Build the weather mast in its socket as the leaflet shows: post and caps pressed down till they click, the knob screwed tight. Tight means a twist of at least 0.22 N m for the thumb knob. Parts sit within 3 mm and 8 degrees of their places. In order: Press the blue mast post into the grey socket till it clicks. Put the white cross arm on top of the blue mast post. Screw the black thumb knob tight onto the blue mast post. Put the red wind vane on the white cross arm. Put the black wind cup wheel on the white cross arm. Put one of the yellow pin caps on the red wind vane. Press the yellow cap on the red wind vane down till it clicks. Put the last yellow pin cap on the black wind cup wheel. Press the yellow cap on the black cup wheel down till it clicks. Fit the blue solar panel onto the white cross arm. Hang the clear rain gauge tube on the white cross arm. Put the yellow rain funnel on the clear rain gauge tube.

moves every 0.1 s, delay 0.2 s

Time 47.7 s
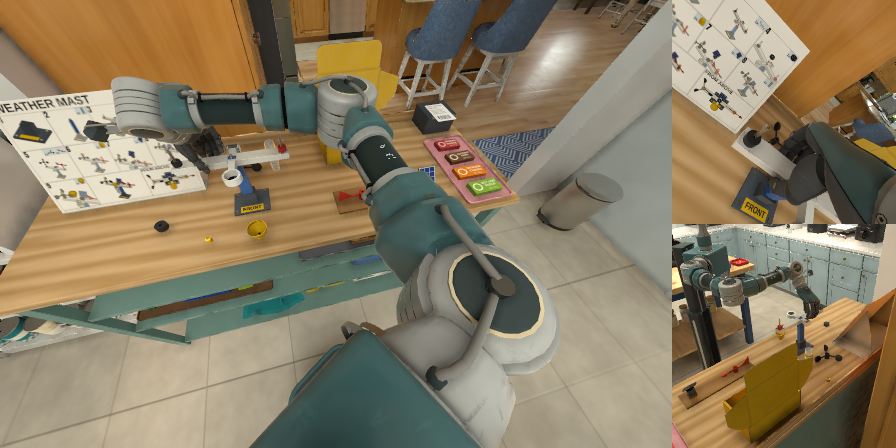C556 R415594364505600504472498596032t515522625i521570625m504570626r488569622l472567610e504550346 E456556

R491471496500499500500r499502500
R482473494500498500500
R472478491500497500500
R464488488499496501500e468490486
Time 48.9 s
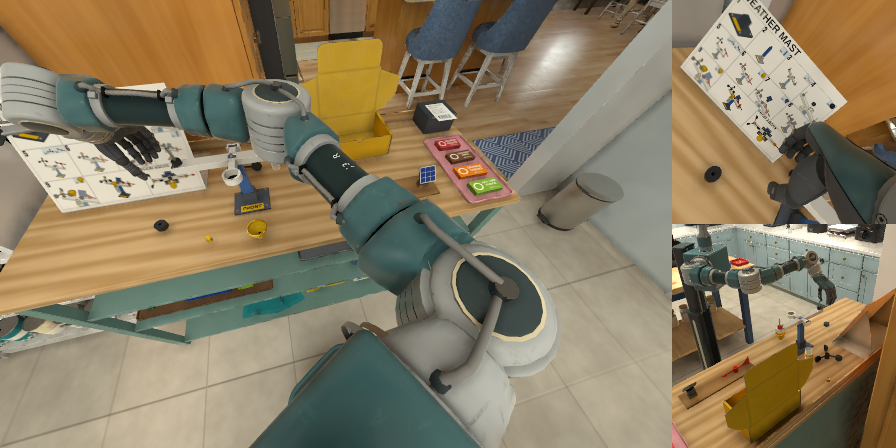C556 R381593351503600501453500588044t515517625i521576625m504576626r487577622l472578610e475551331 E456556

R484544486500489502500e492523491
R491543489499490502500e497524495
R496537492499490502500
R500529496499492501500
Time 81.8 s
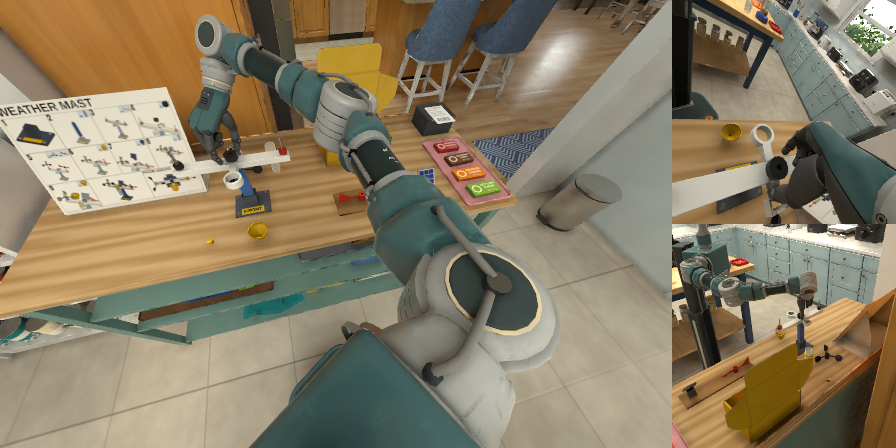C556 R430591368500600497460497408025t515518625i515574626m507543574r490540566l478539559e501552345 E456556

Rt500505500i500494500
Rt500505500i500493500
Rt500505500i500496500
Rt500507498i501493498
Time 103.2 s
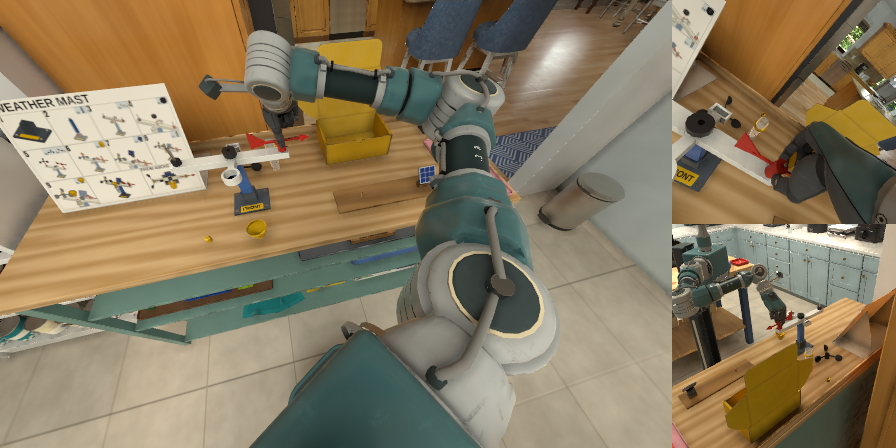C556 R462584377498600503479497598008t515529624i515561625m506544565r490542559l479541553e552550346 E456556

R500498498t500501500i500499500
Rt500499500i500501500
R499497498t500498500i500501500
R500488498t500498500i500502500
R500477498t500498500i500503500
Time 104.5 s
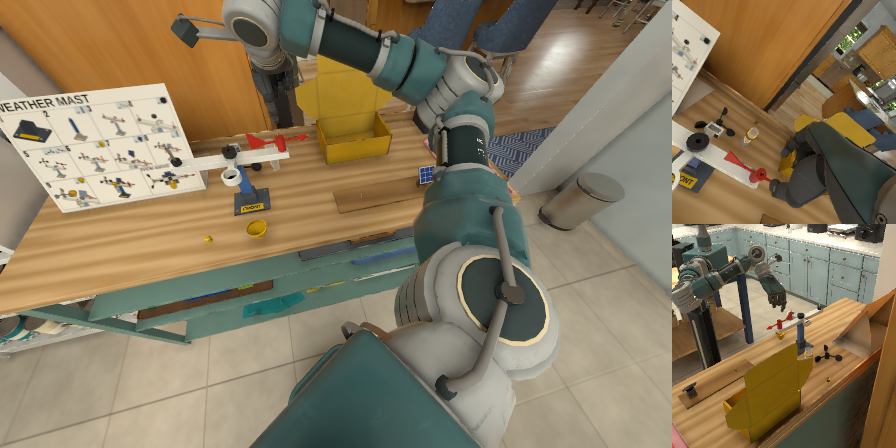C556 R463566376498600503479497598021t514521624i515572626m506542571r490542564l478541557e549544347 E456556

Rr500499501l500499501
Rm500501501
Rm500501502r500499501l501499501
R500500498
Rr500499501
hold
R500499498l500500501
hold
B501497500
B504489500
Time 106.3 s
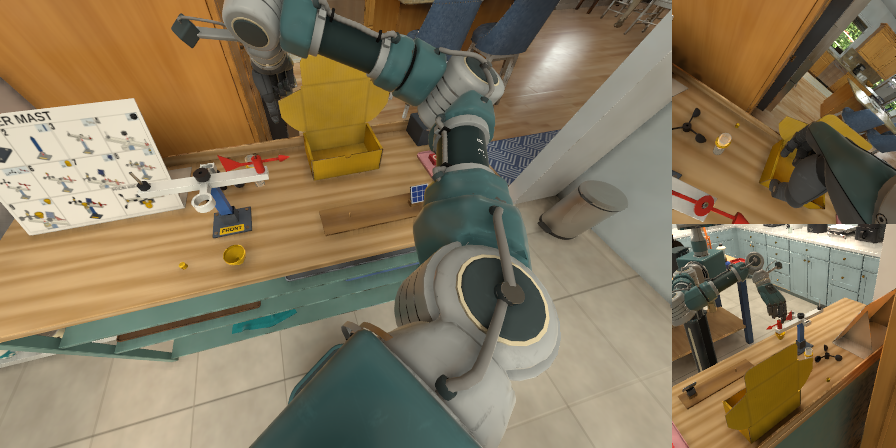C556 R463566376498600503479497598022t514521624i515572626m506543574r490540566l478539560e548544346 E456556

hold
hold
hold
hold
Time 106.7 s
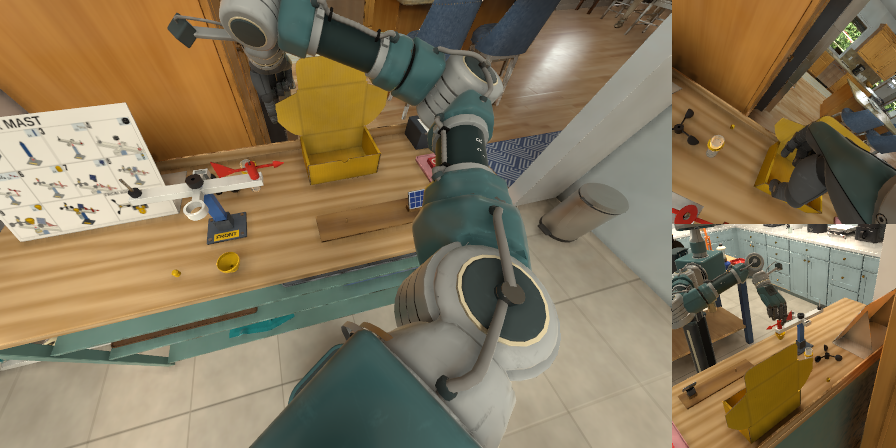C556 R462566376498600503479496598022t514521624i515572626m506543574r490540566l478539560e548544347 E456556

hold
hold
hold
hold
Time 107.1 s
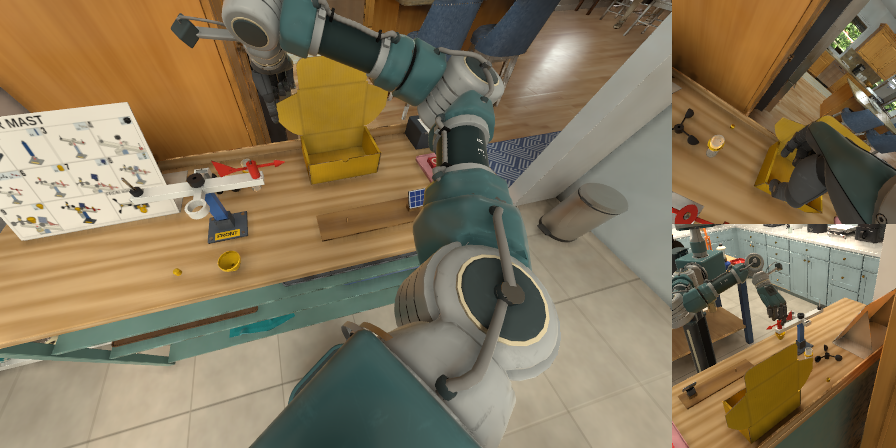C556 R463566376498600503479497598022t514521624i515572626m506543574r490540566l478539560e549544346 E456556

R499500498
R496504498498497499500
R488512497494492497500
R479520495490487496500e487500503
R471528494487482496500e482500504
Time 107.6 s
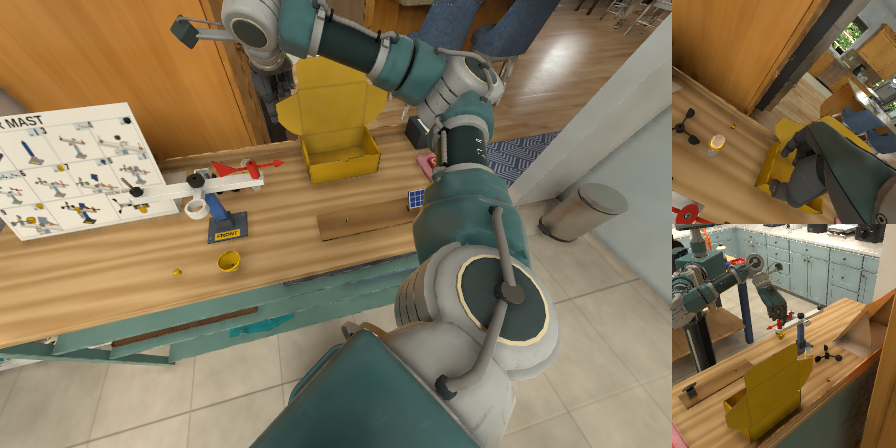C556 R461567376499600501476499597022t514521624i515572626m506543574r490540566l478539560e547545347 E456556

R465533492485478497500e477499504
R460538490484475499500e473502504
R456538491484474502500e470503503
R454536493485475506500e468503502
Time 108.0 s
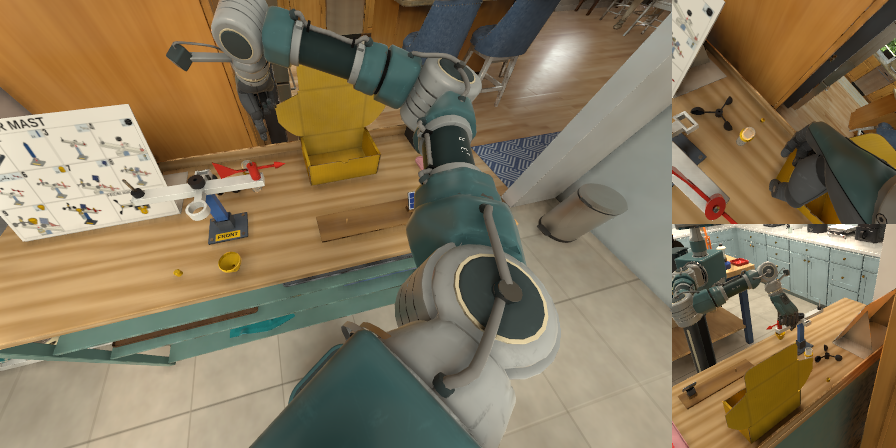C556 R449581373508598481450520584022t514521624i515572626m506543574r490540566l478539560e537545349 E456556

R453534497488477510500e465503501
R454530503493481512500e465503499
R456526509498485514500
R460520515502488515500
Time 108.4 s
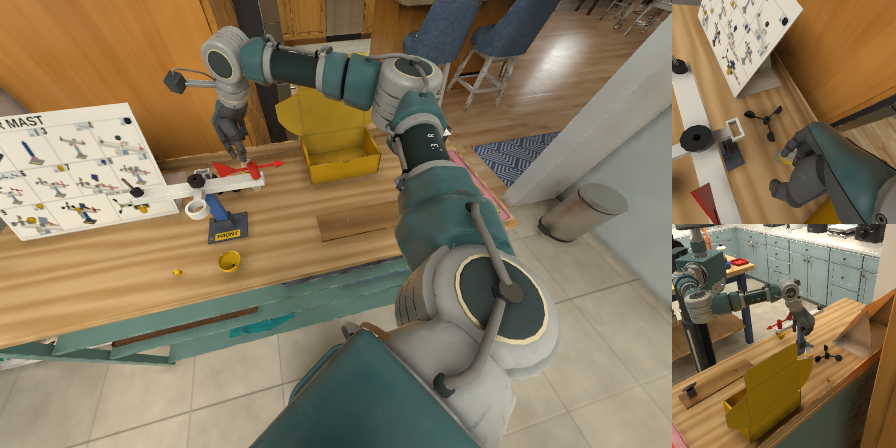C556 R429597370510593465422529556022t514521624i515572626m506543574r490540566l478539560e522546349 E456556

R465516519505492515500
R470511521507495513500e475496496
R476506520508497511500
R482499518508499508500
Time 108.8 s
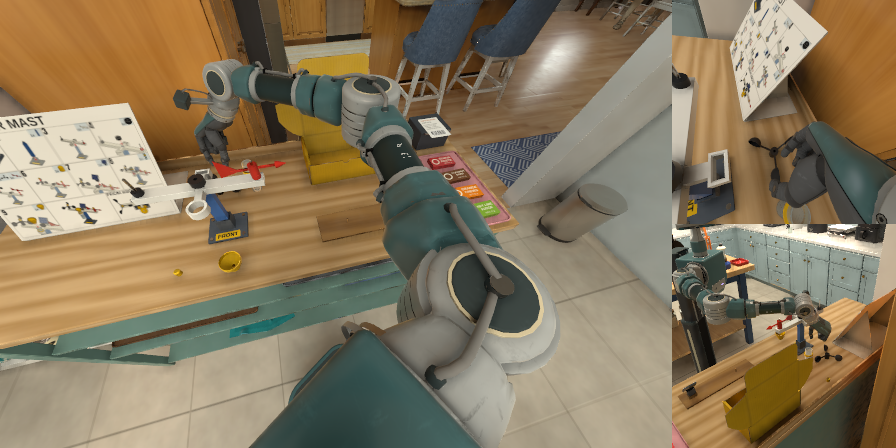C556 R412606377497595469410511543022t514521624i515572626m506543574r490540566l478539560e510551347 E456556

R490502511506500505500
R495500506
Re494483499
Re495482499
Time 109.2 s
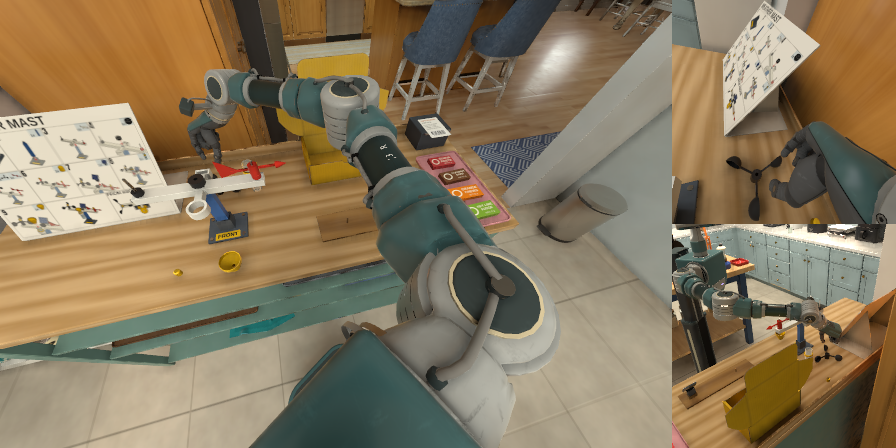C556 R405607385488597478409498541022t514521624i515572626m506543574r490540566l478539560e506552346 E456556

Re496482499
Re496482498
hold
hold
R501498497
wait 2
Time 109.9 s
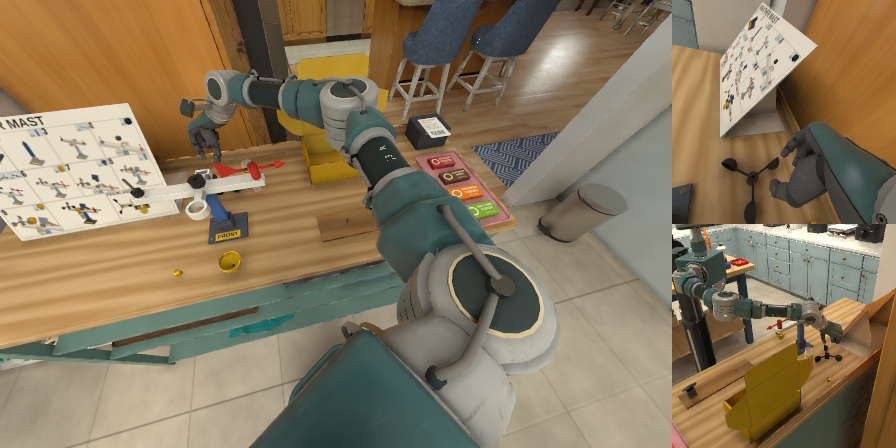C556 R405608385488597478409498541022t514521624i515572626m506543574r490540566l478539560e506552346 E456556

hold
R499508496t501498500i500503500
R497518494
R496526492500499501500i500502500
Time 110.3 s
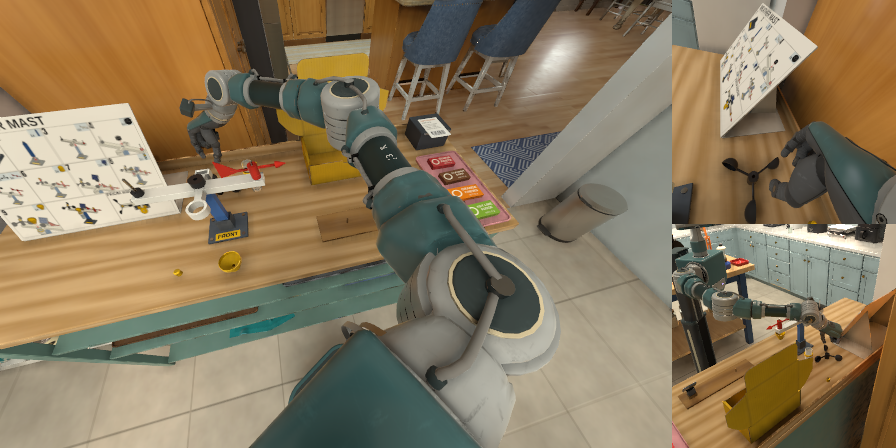C556 R405608385488597478409498541022t514521624i515572626m506543574r490540566l478539560e506553346 E456556

R496527492t500499500
R497524492501500500500
R498517493
R499508495
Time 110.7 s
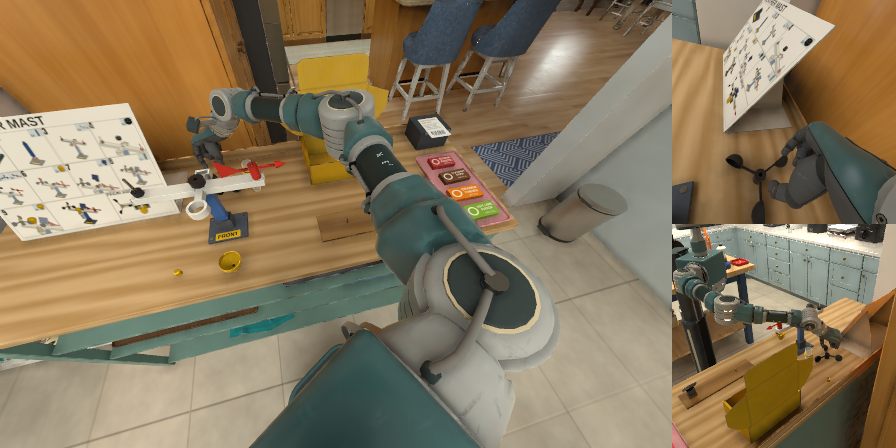C556 R404619382487597477409497541025t515519624i515575626m506543574r490540566l478539560e505559345 E456556

hold
hold
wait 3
R500506496
R500512493500501500500
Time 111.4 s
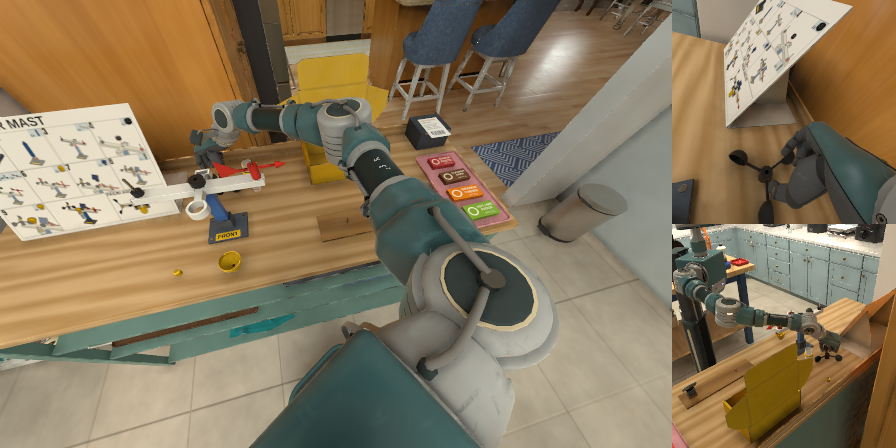C556 R403622381487597478409497541025t515519624i515575626m506543574r490540566l478539560e504560345 E456556

R499516492
R499515493t500503500i500496500e495506498
R499514494t500505500i500494500
R499510496500500500500i500494500
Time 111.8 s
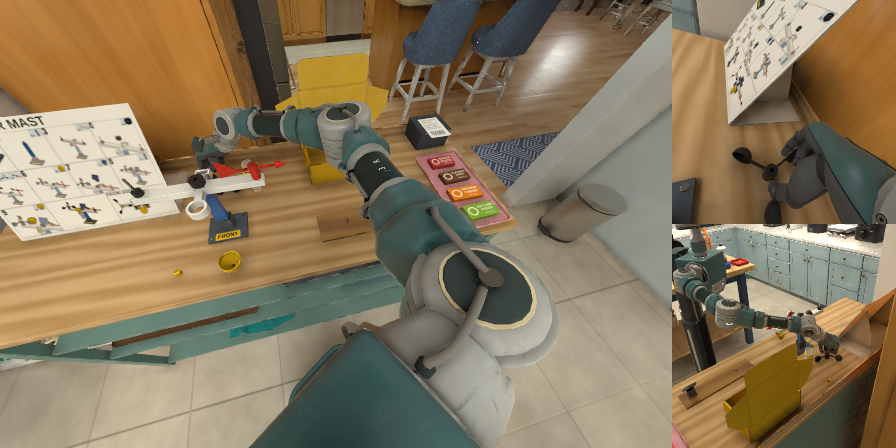C556 R403627379487597478409497541025t515519624i515575626m506543574r490540566l478539560e504562345 E456556

R500506497t500504500i500494500
R500501498t500504500i500494500
Rt500504500i500494500
Rt499504500i500494500
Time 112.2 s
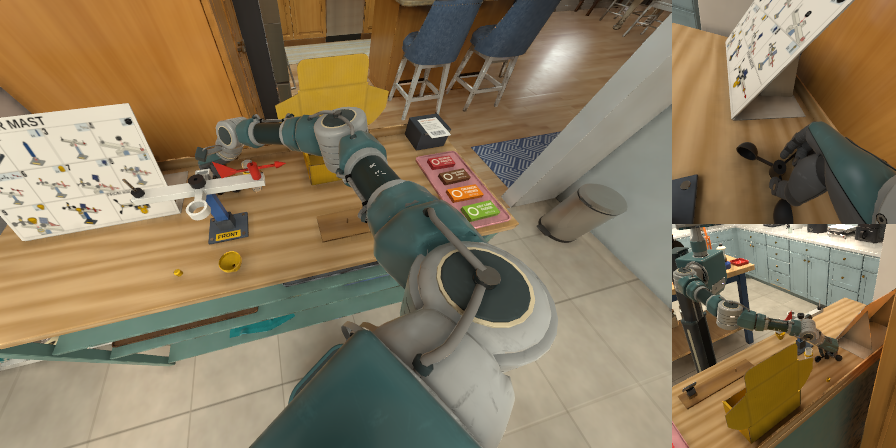C556 R402632378487597478409497541016t515524624i515567626m506543574r490540566l478539560e503564344 E456556

Rt500504500i501493500
Rt500504500i501493500
Rt500501500i500497499
Rt501506498i501493497m500500499r500500499l501500499
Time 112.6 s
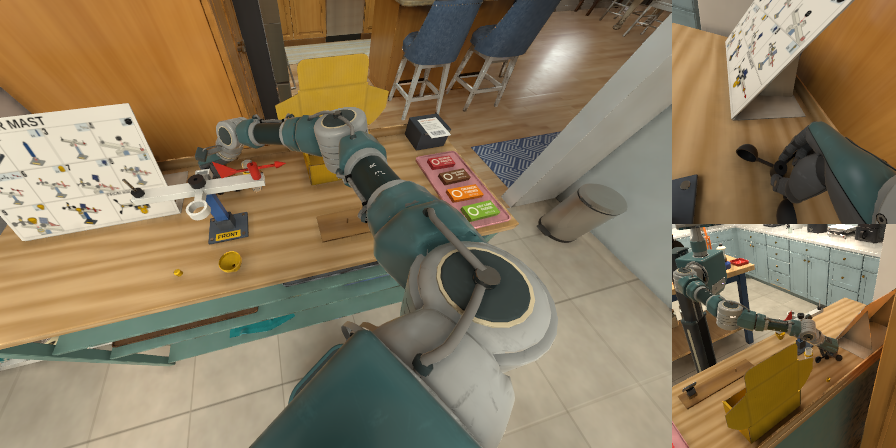C556 R402632378487597478409497541009t515528625i516561626m506543574r490540566l478539560e503564344 E456556

Rt501511497i501490496m500500497r500500497l501500497
Rt501512497
Rt501512497i502490497m500500497r500500497l501500497
Rm500500497r500500497l501500498
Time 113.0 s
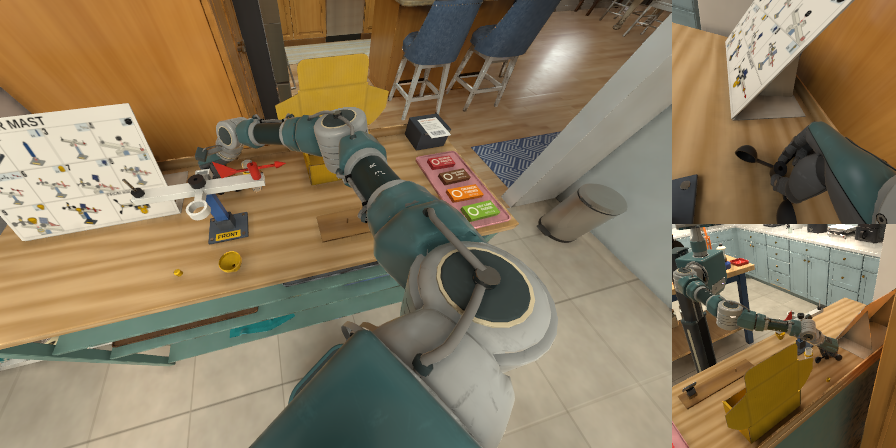C556 R402632378487597478409497541008t515528624i516559625m506543572r490540564l479539558e503564344 E456556

R500497498t501508498i501493498m500500497l500500498
R500489498t500505499i500495499m500500497r500500497l500500498
R499480498m500500497r500501498
R496470497t501505499i501494498l500501499
